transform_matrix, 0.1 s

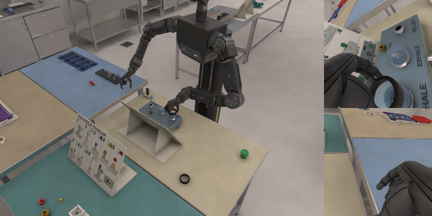R 440 -332 160, 22 41 -88, 88 -47 0, 32, tips 13 8 104, 13 70 105, 5 37 62, -8 34 55, -18 33 50. L 306 52 120, 0 0 -100, -71 70 0, 52, tips 13 -4 105, 20 -69 105, 6 -69 105, -9 -35 48, -18 -35 44. Base. Camera 1054 987 1154, -44 -62 -64, -81 59 -2
right matrix: 0.415 0.883 0.219 0.440 0.781 -0.469 0.412 -0.332 0.467 -0.001 -0.884 0.160; gripper: 0.032; thumb: 0.013 0.008 0.104; index: 0.013 0.070 0.105; middle: 0.005 0.037 0.062; ring: -0.008 0.034 0.055; little: -0.018 0.033 0.050
left matrix: -0.701 -0.713 -0.001 0.306 -0.713 0.701 0.000 0.052 0.001 0.001 -1.000 0.120; gripper: 0.052; thumb: 0.013 -0.004 0.105; index: 0.020 -0.069 0.105; middle: 0.006 -0.069 0.105; ring: -0.009 -0.035 0.048; little: -0.018 -0.035 0.044
base: 0.000 0.000 0.000

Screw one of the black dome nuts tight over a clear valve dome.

right matrix: 0.415 0.883 0.218 0.439 0.781 -0.469 0.413 -0.332 0.467 -0.001 -0.884 0.160; index: 0.013 0.071 0.105; little: -0.018 0.033 0.049
left matrix: -0.702 -0.713 0.003 0.307 -0.713 0.702 -0.005 0.048 0.001 -0.005 -1.000 0.117; gripper: 0.037; thumb: 0.014 -0.025 0.103; index: 0.019 -0.058 0.104; middle: 0.005 -0.058 0.103; ring: -0.009 -0.035 0.047; little: -0.018 -0.034 0.044
